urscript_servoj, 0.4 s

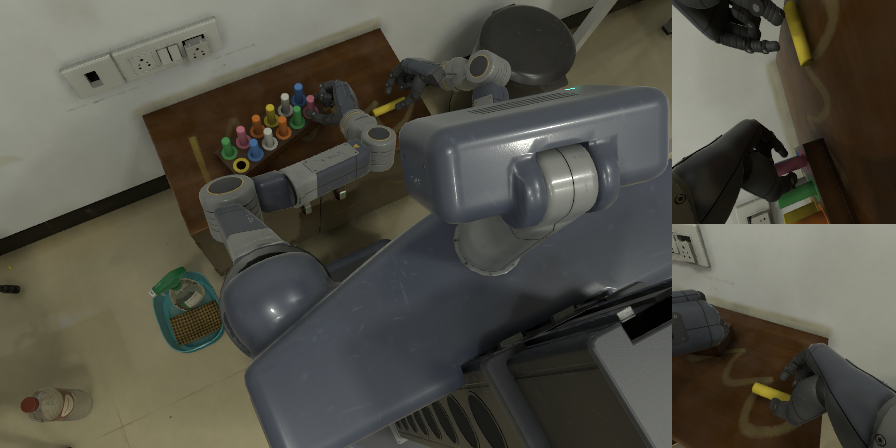R joints 30 11 -7 89 41 -75 -17, 491 -223 441, -2 50 -86, 100 4 0, 17, tips 15 24 125, 15 69 126, 7 43 74, -10 40 66, -21 39 60. L joints -4 49 -93 72 -17 -81 31, 532 -41 465, 61 61 -51, -71 71 0, 14, tips 15 -27 124, 15 -67 125, 6 -43 66, -10 -41 60, -22 -40 54. Torso joints 222. Base. Camera -32 219 1479, 28 -17 -95, -43 -90 4
servoj([0.5222, 0.1870, -0.1200, 1.5522, 0.7214, -1.3105, -0.2963]) # right
rq_move(211) # right
set_thumb([0.015, 0.024, 0.125]) # right
set_index([0.015, 0.069, 0.126]) # right
set_middle([0.007, 0.043, 0.074]) # right
set_ring([-0.010, 0.040, 0.066]) # right
set_little([-0.021, 0.039, 0.060]) # right
servoj([-0.0735, 0.8519, -1.6265, 1.2565, -0.2888, -1.4092, 0.5450]) # left
rq_move(218) # left
set_thumb([0.015, -0.027, 0.124]) # left
set_index([0.015, -0.067, 0.125]) # left
set_middle([0.006, -0.043, 0.066]) # left
set_ring([-0.010, -0.041, 0.060]) # left
set_little([-0.022, -0.040, 0.054]) # left
set_torso([0.222])
set_base([0.000, 0.000, 0.0000])

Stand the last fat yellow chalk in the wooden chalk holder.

servoj([0.5224, 0.1874, -0.1199, 1.5541, 0.7211, -1.3124, -0.2948]) # right
set_little([-0.021, 0.039, 0.059]) # right
servoj([-0.0259, 0.8926, -1.5969, 1.4276, -0.2330, -1.5318, 0.4684]) # left
rq_move(217) # left
set_thumb([0.015, -0.026, 0.124]) # left
set_middle([0.006, -0.043, 0.074]) # left
set_ring([-0.010, -0.040, 0.065]) # left
set_little([-0.021, -0.039, 0.058]) # left
